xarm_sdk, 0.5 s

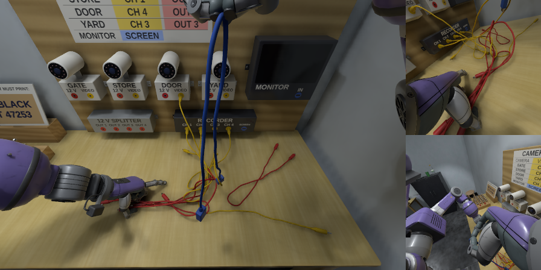R 326 -13 490, -67 23 -71, 48 86 -18, 0, tips 18 38 107, 19 51 108, 7 45 62, -10 43 56. L 415 191 -7, -20 -12 -97, -81 58 9, 51, tips 17 -27 106, 26 -143 97, 6 -43 74, -10 -40 66. Base. Head 0 43. Camera 177 0 515, 74 0 -68, 0 -100 0
right.set_servo_cartesian([326.1, -12.6, 489.8, -166.1, -43.1, 141.2])
right.set_gripper_position(0)
right.move_thumb(17.8, 38.2, 106.8)
right.move_index(19.1, 50.9, 108.5)
right.move_middle(6.5, 44.9, 62.4)
right.move_ring(-9.9, 43.0, 55.6)
left.set_servo_cartesian([414.9, 191.1, -7.0, 174.5, -12.1, -124.7])
left.set_gripper_position(456)
left.move_thumb(17.4, -26.8, 105.8)
left.move_index(26.3, -143.2, 96.9)
left.move_middle(6.3, -43.4, 74.1)
left.move_ring(-10.1, -40.3, 66.1)
base.move(0.0, 0.0, 0.0)
head.move(-0.1, 42.5)

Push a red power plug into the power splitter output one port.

right.set_servo_cartesian([331.3, -34.8, 435.3, -166.1, -43.2, 146.9])
right.move_thumb(17.9, 44.8, 102.8)
right.move_index(20.4, 44.0, 103.6)
right.move_middle(6.5, 45.0, 62.3)
right.move_ring(-9.9, 42.7, 55.2)
left.set_servo_cartesian([415.2, 191.2, -7.8, 174.6, -12.1, -124.7])
left.set_gripper_position(455)
left.move_thumb(17.3, -27.2, 106.6)
left.move_middle(6.3, -43.6, 73.7)
left.move_ring(-10.2, -40.5, 65.3)
